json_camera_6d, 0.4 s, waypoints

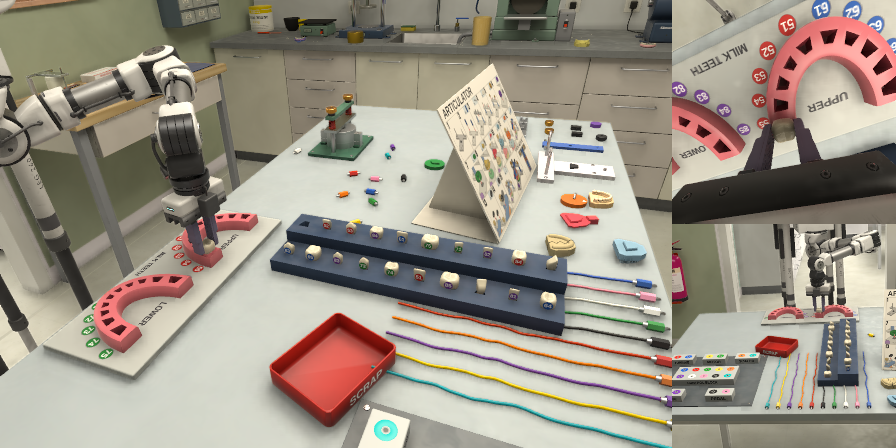R -255 38 883, 5 85 53, 51 -48 72, 28. Base. Camera 531, -5 -85 -52
{"arm": {"position": [-0.255, 0.038, 0.883], "rotation": [-0.861, -0.233, 0.452, 0.506, -0.477, 0.719], "gripper": 0.028}, "base": [0.000, 0.000, 0.000]}

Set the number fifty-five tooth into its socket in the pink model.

{"arm": {"position": [-0.255, 0.038, 0.884], "rotation": [-0.861, -0.231, 0.453, 0.506, -0.477, 0.719], "gripper": 0.043}, "base": [0.000, 0.000, 0.000]}
